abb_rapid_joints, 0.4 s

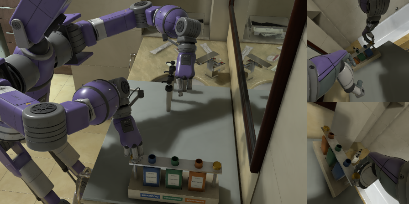R joints 128 22 -105 117 68 -103 135, 469 -63 178, 0 -1 -100, 74 -67 1, 18, tips 15 29 124, 24 62 126, 6 62 126, -10 43 55. L joints 130 60 -92 95 118 -68 -37, 519 204 277, 0 1 -100, -35 94 1, 32, tips 16 -15 109, 16 -79 109, 6 -44 74, -10 -40 66. Torso joints 412. Base. Camera 826 -669 921, -34 72 -60, 90 43 0
T_ROB_R: MoveAbsJ [128.1,22.1,-105.0,116.6,67.8,-102.8,135.1], vmax, fine, tool0;
T_ROB_R: g_MoveTo 18.2;
T_ROB_R: Set_thumb [15.2,29.0,124.1];
T_ROB_R: Set_index [24.4,62.3,125.7];
T_ROB_R: Set_middle [6.1,62.1,125.7];
T_ROB_R: Set_ring [-9.9,43.1,55.5];
T_ROB_L: MoveAbsJ [129.6,59.6,-92.1,94.6,118.2,-67.7,-37.3], vmax, fine, tool0;
T_ROB_L: g_MoveTo 32.0;
T_ROB_L: Set_thumb [15.8,-14.6,108.6];
T_ROB_L: Set_index [15.6,-79.4,108.9];
T_ROB_L: Set_middle [6.2,-43.7,74.5];
T_ROB_L: Set_ring [-10.0,-40.1,66.0];
Set_torso [411.9];
Set_base [0.0,0.0,0.0];

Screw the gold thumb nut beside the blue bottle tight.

T_ROB_R: MoveAbsJ [131.9,25.9,-108.7,121.5,63.6,-93.6,124.3], vmax, fine, tool0;
T_ROB_R: g_MoveTo 21.3;
T_ROB_R: Set_thumb [15.2,27.6,124.2];
T_ROB_R: Set_index [24.3,63.5,125.6];
T_ROB_R: Set_middle [6.1,63.2,125.7];
T_ROB_R: Set_ring [-9.9,42.7,55.8];
T_ROB_L: MoveAbsJ [129.4,59.6,-92.2,94.6,118.1,-67.6,-37.4], vmax, fine, tool0;
T_ROB_L: g_MoveTo 32.2;
T_ROB_L: Set_thumb [15.7,-14.5,108.7];
T_ROB_L: Set_index [15.4,-79.3,108.6];
T_ROB_L: Set_middle [6.1,-43.7,74.4];
T_ROB_L: Set_ring [-10.0,-40.1,65.3];
Set_torso [412.9];
Set_base [0.0,0.1,0.0];
